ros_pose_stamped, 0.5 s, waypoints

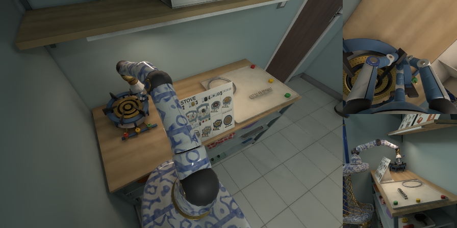R 684 -37 925, 2 -31 -95, -97 -24 6, 4, tips 0 -13 146, 2 7 143, -8 5 146. Base. Camera 7 117 1600, 55 -28 -79, -46 -89 0
pose: {position: {x: 0.6844, y: -0.0368, z: 0.9246}, orientation: {x: 0.780, y: -0.606, z: 0.104, w: 0.117}}
gripper: {position: 0.0036}
thumb: {thumb_x: 0.0000, thumb_y: -0.0126, thumb_z: 0.1457}
index: {index_x: 0.0018, index_y: 0.0071, index_z: 0.1426}
middle: {middle_x: -0.0083, middle_y: 0.0046, middle_z: 0.1462}
base: {forward: 0.0000, left: 0.0000, turn_left: 0.000}

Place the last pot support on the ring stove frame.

pose: {position: {x: 0.6847, y: -0.0367, z: 0.9287}, orientation: {x: 0.780, y: -0.606, z: 0.104, w: 0.117}}
gripper: {position: 0.0128}
thumb: {thumb_x: 0.0000, thumb_y: -0.0200, thumb_z: 0.1459}
index: {index_x: 0.0099, index_y: 0.0102, index_z: 0.1440}
middle: {middle_x: -0.0150, middle_y: 0.0086, middle_z: 0.1465}
base: {forward: 0.0000, left: 0.0001, turn_left: 0.000}
